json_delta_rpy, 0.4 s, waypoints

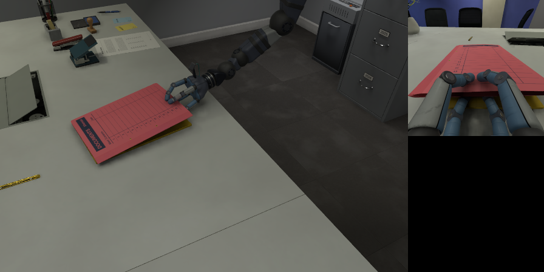R 517 -152 49, 97 -12 -20, -23 -68 -69, 15, tips 0 -15 145, 15 -1 145, -2 17 146, -16 3 146. Base. Camera 1086 673 726, -51 -57 -64, -75 66 0

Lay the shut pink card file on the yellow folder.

{"arm": {"position": {"x": -1.2, "y": 0.4, "z": -2.6}, "rotation": {"roll": 0.4, "pitch": 2.1, "yaw": -0.3}, "grip": 0.00, "thumb": {"thumb_x": -1.0, "thumb_y": 6.0, "thumb_z": -3.0}, "index": {"index_x": -7.4, "index_y": 5.0, "index_z": -3.5}, "middle": {"middle_x": 5.5, "middle_y": -8.5, "middle_z": -4.1}, "ring": {"ring_x": 8.3, "ring_y": -6.3, "ring_z": -4.3}}, "base": {"forward": 0.0, "left": 0.1, "turn_left": 0.0}}
